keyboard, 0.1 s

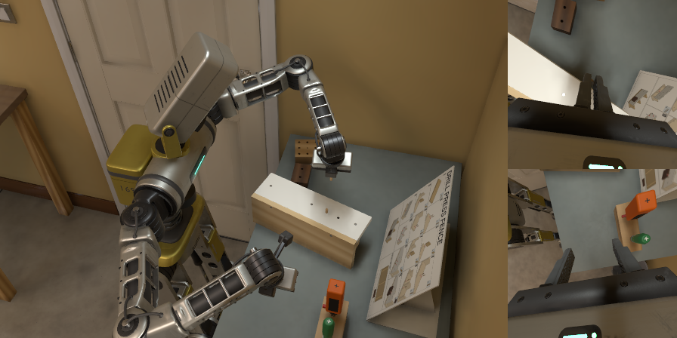R -6 1126 699, 12 91 40, 96 0 -29, 64. L 172 1223 1131, 7 93 37, 98 0 -17, 6. Base. Camera 1445, -4 73 69, 100 5 0

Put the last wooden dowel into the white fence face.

L> d3 r1 s23 e1 x6
